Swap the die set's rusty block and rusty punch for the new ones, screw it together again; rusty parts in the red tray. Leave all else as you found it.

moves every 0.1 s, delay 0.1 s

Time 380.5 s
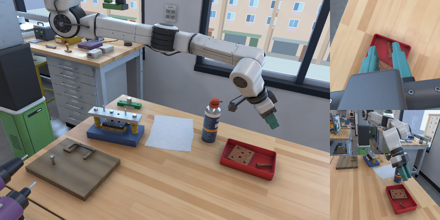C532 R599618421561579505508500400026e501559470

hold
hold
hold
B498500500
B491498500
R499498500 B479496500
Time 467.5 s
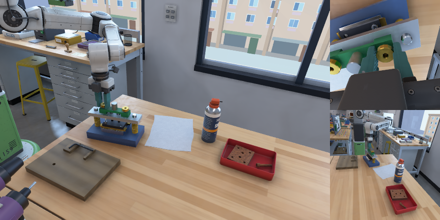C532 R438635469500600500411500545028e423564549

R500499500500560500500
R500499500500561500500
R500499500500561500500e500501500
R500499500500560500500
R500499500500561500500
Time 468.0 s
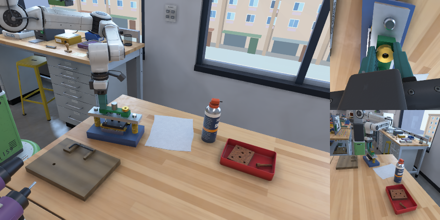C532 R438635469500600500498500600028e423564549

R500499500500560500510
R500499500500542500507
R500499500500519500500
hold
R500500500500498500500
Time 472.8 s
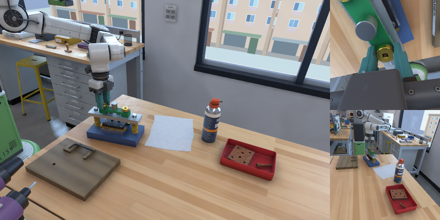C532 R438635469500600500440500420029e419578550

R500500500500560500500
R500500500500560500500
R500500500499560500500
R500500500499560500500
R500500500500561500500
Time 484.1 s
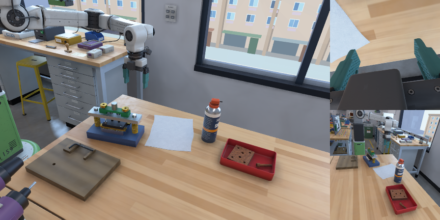C532 R469624505499600501411499545094e412562563

done
